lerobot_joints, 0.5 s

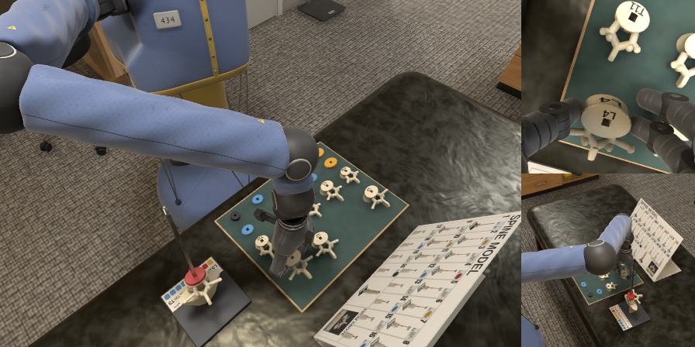R joints 106 16 -116 94 -66 14 42, 785 9 749, -1 2 -100, -58 82 2, 47, tips 0 -35 177, 15 37 178, -15 30 179. Torso joints 522. Base. Camera 1097 -186 1551, -56 23 -79, 41 91 -3
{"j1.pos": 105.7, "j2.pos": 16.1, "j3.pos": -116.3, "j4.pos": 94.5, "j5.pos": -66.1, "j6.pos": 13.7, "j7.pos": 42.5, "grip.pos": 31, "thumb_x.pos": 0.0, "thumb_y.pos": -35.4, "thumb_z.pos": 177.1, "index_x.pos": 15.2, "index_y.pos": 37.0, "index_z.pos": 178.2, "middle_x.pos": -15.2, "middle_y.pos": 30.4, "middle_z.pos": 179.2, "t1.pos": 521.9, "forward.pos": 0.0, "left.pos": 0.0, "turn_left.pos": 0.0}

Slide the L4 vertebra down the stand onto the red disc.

{"j1.pos": 108.0, "j2.pos": 17.0, "j3.pos": -115.9, "j4.pos": 95.6, "j5.pos": -67.1, "j6.pos": 15.4, "j7.pos": 42.7, "grip.pos": 21, "thumb_x.pos": 0.0, "thumb_y.pos": -33.1, "thumb_z.pos": 176.4, "index_x.pos": 15.2, "index_y.pos": 36.9, "index_z.pos": 178.3, "middle_x.pos": -15.2, "middle_y.pos": 26.6, "middle_z.pos": 178.2, "t1.pos": 522.0, "forward.pos": 0.0, "left.pos": 0.0, "turn_left.pos": 0.0}
